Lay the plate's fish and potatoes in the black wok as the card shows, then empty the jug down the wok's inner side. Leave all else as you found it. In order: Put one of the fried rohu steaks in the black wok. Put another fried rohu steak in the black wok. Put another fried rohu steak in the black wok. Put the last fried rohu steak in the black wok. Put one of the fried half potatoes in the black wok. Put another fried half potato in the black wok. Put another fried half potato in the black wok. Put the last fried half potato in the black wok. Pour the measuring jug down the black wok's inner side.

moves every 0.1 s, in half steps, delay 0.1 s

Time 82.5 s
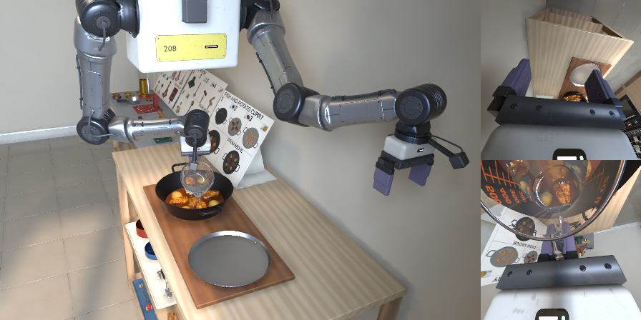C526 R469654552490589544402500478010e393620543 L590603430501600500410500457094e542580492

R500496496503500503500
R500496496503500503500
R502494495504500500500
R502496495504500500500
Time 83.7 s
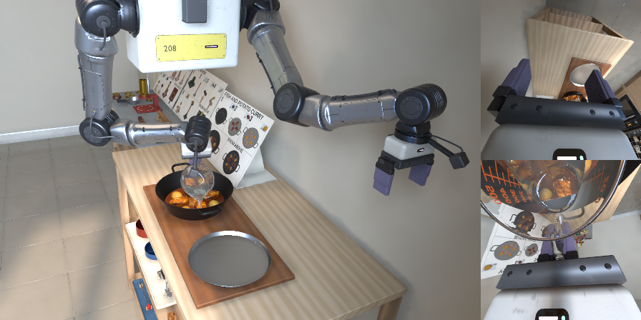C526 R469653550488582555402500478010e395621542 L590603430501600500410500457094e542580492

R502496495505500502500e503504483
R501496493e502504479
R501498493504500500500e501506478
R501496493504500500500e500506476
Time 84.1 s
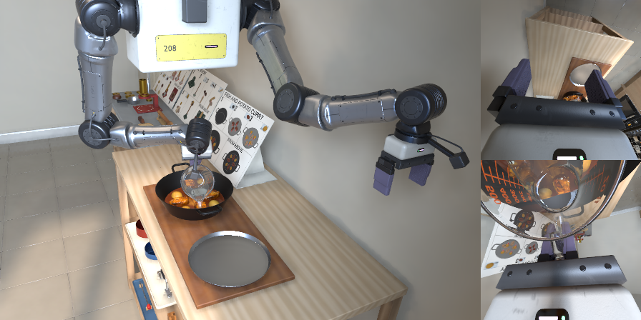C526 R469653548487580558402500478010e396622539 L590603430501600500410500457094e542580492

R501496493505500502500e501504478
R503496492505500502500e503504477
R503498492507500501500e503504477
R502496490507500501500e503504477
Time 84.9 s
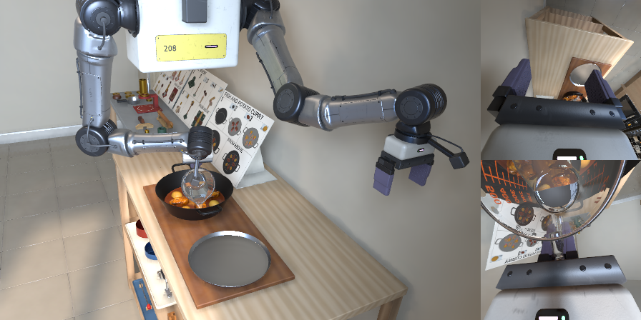C526 R470652545485572568402500478010e397624529 L590603430501600500410500457094e542580492

R502490486510500502500e504504476
R502490486510500502500e505502473
R502490486511500504500e505502473
R505488478515500504500e508502464
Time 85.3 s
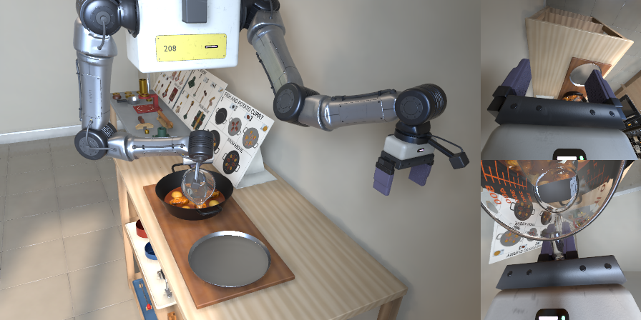C526 R471650543484566573402500478010e398625524 L590603430501600500410500457094e542580492

R507486473520500504500e510502454
R507484468521500503500e511500447
R507486468522500505500e511500447
R506488469522500505500e511498447
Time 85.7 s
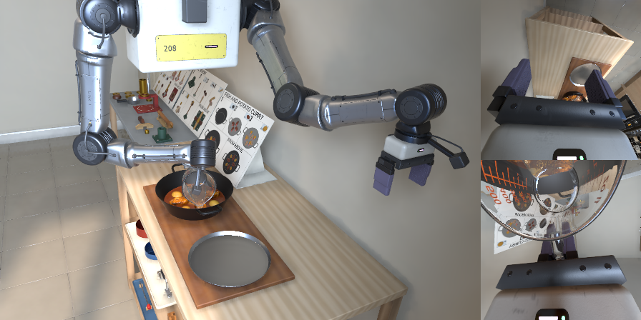C526 R472647537482554582402500478010e400625515 L590603430501600500410500457094e542580492

R506488469522500505500e509496448
R506488469522500505500e510494449
R508490470522500505500e512494453
R506492475520500504500e510494460
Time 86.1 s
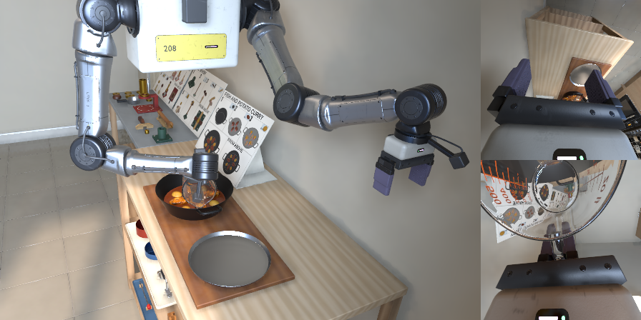C526 R473645531480539590402500478010e402624504 L590603430501600500410500457094e542580492

R504494480515500504500e506494471
R501496488510500502500e504496485
R502496495e502500495
hold
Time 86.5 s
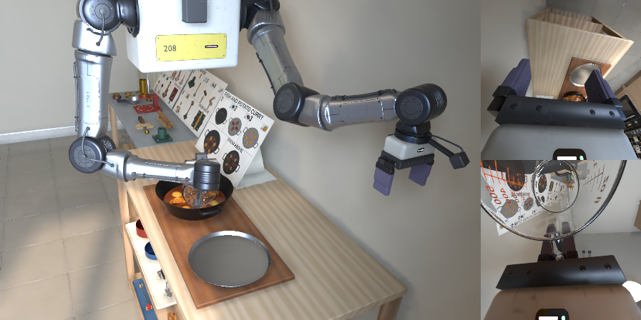C526 R474644527479530593402500478010e404623498 L590603430501600500410500457094e542580492

hold
hold
hold
hold
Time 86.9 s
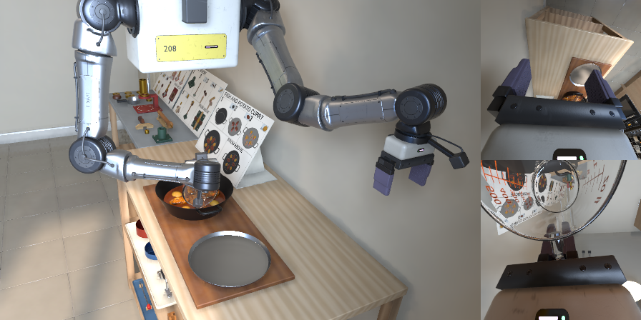C526 R474644527479530593402500478010e404623498 L590603430501600500410500457094e542580492

R497494512493500499500e491496489
R493490527483500497500e480492476
R487484548469500494500e474488468
R483480563458500490500e476490480
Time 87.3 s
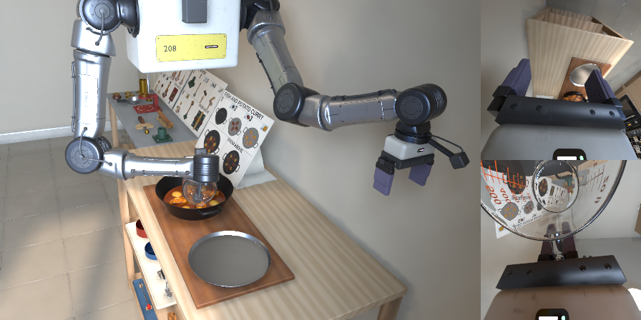C526 R473643531479539590402500478010e402622496 L590603430500600500410500457094e542580492

R481480570450500487500e483498501
R481482570450500487500
R481488568450500487500
R481494568450498487500
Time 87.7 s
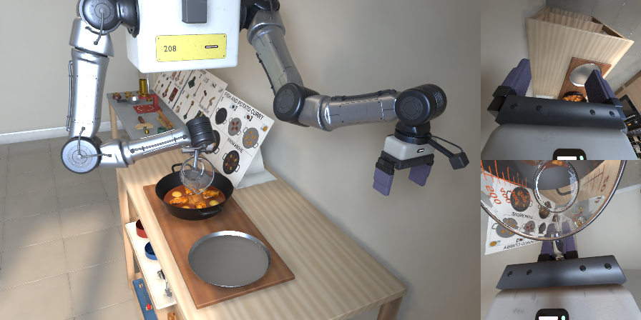C526 R469640546484570570402500478010e398622495 L590603430500600500410500457094e542580492

R474502573449496488500
R469508580450494487500
R460514586452492487500
R454518591454490486500
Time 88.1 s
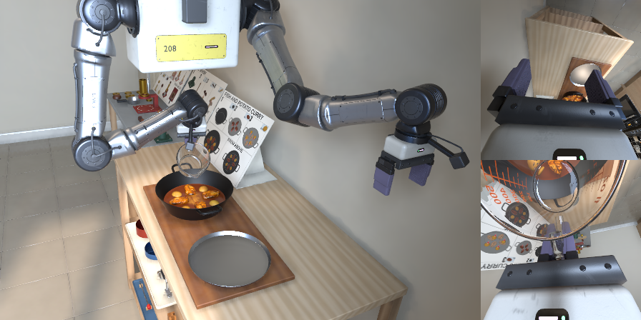C526 R463641562490592539403500475010e400624503 L590603430500600500410500457094e542580492

R450520593457488487500
R446522593458486486500
R446524593461486487500
R445524591463486486500e490494584
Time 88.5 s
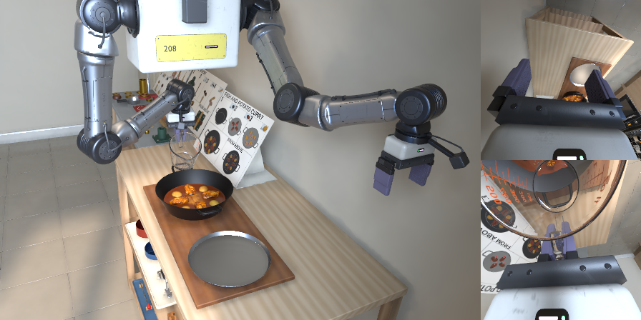C526 R452646581498600507406500466010e402625518 L590603430500600500410500457094e542580492

R443524592465484485500e466484599
R440522591468484484500e445474606
R439518592472482486500e436466606
R439516592476482487500e435456602
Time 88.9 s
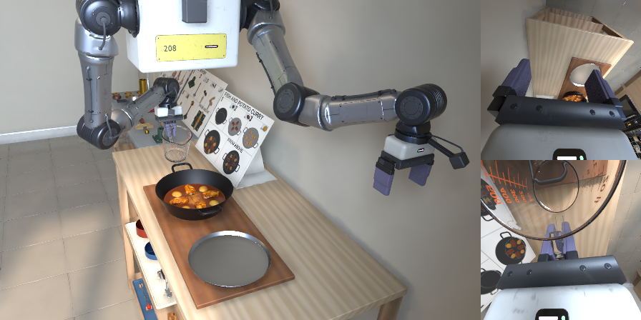C526 R440652600509598483411501455010e396622537 L590603430500600500410500457094e542580492

R438514594482480489500e437448597
R437512593487480491500e442444590
R439516592490480493500e451440586
R441524586493480494500e464440580
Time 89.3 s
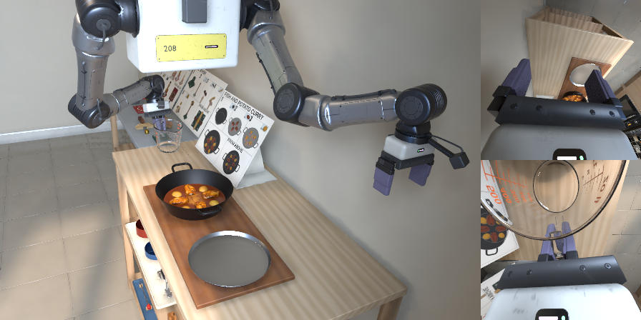C526 R428655620519594474418501443010e383612557 L590603430500600500410500457094e542580492

R448540574494482496500e491456563
R459558558496486495500e519476551
R477570537497492497500e534490537
R487572519e539498528
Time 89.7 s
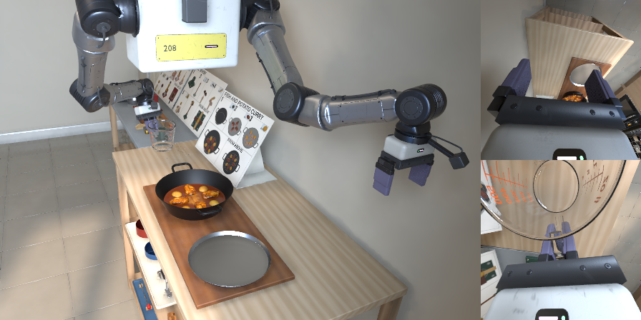C526 R418665635526593473426501433010e380603571 L590603430500600500410500457094e542580492

R494568507
R498562501499500498500
R499550498
R501540497
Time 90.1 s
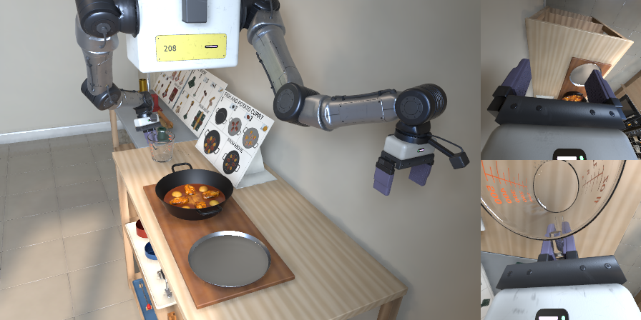C526 R416679637526593473426501432010e388603576 L590603430500600500410500457094e542580492

R501526497
R500516500497500499514
R500506500
hold
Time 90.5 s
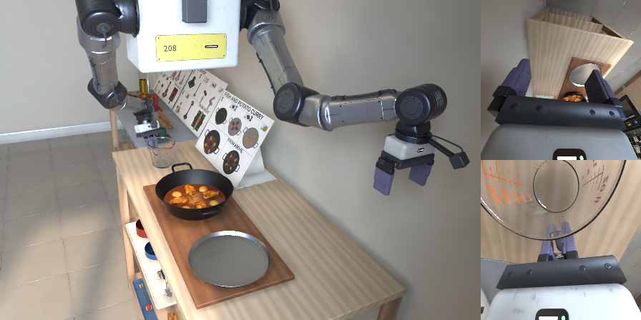C526 R416684636526593473426501432010e393602578 L590603429500600500410500457094e542580492

hold
hold
hold
hold
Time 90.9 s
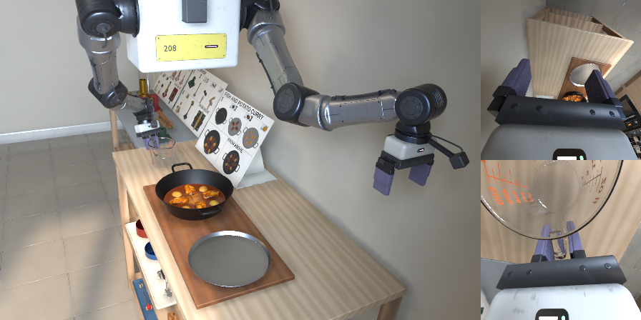C526 R416684636526592472426501432024e393602578 L590603430500600500410500457094e542580492

hold
R495484504498500501524
R490466511498500501540
R481440520500500500532
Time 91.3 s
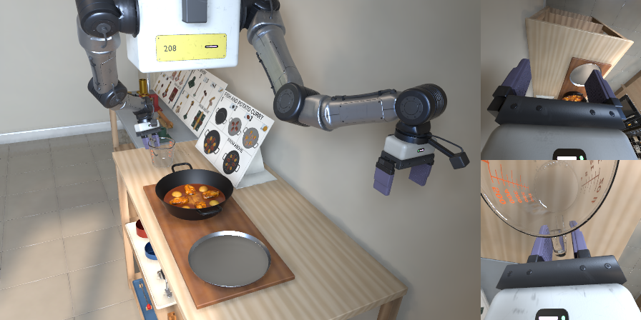C526 R416682637526592472426500432037e393602578 L590603429501600500410500457094e542580492

R478422523500500500535
R473412528
R476416529500500500520
R481436522e479484507
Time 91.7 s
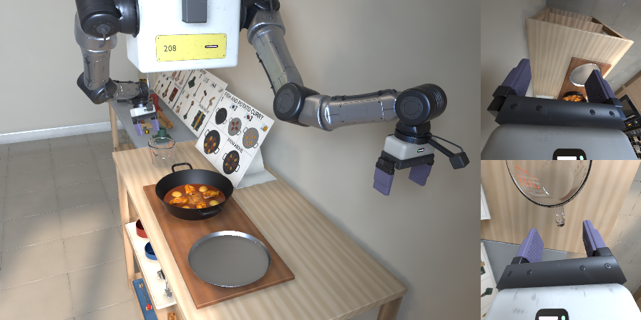C526 R411666642526592472426500432073e384598579 L590603430500600500410500457094e542580492

R486456513e489492505
R494480505
hold
hold
